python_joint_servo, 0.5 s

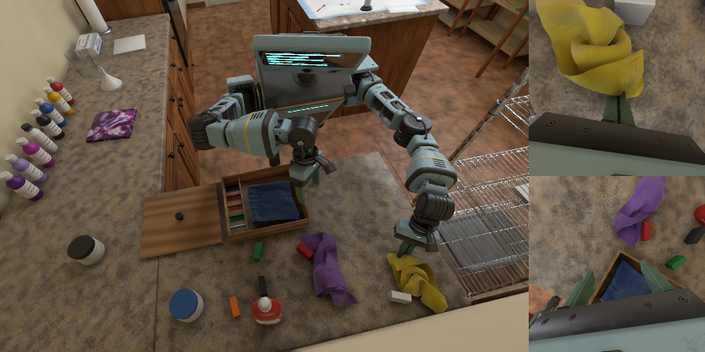R joints 145 29 -89 93 101 -91 21, 548 -107 1093, 25 9 -96, 68 -73 11, 80. L joints 122 15 -88 40 94 -71 -11, 754 159 926, 30 -23 -92, -59 -81 1, 2. Torso joints 362. Base. Camera 932 -287 1763, -57 7 -82, 19 98 -5
right.servo_j([2.532, 0.505, -1.560, 1.617, 1.768, -1.582, 0.370])
right.gripper.move(0.080)
left.servo_j([2.125, 0.263, -1.530, 0.702, 1.635, -1.240, -0.197])
left.gripper.move(0.002)
torso.move(0.362)
base.move(0.000, 0.000, 0.000)

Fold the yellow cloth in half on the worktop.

right.servo_j([2.533, 0.506, -1.560, 1.619, 1.768, -1.582, 0.371])
left.servo_j([2.140, 0.344, -1.538, 0.868, 1.610, -1.250, -0.097])
left.gripper.move(0.000)
